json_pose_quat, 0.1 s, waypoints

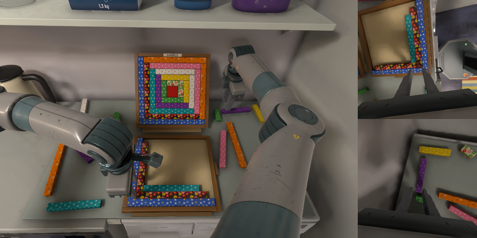R 821 -473 916, 23 -3 -97, -97 -13 -23, 33. L 426 -124 932, 17 -1 -99, -99 -4 -17, 33. Base. Camera 129 -243 1492, 72 -2 -70, -1 -100 2
{"right": {"position": [0.821, -0.473, 0.916], "rotation": [0.065, -0.745, 0.657, -0.098], "gripper": 0.033}, "left": {"position": [0.426, -0.124, 0.932], "rotation": [0.054, -0.718, 0.691, -0.063], "gripper": 0.033}, "base": [0.000, 0.000, 0.000]}

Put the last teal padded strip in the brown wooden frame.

{"right": {"rotation": [0.068, -0.747, 0.654, -0.099]}, "left": {"position": [0.412, -0.031, 0.927], "rotation": [0.024, -0.729, 0.684, -0.024]}, "base": [0.000, 0.000, -0.001]}
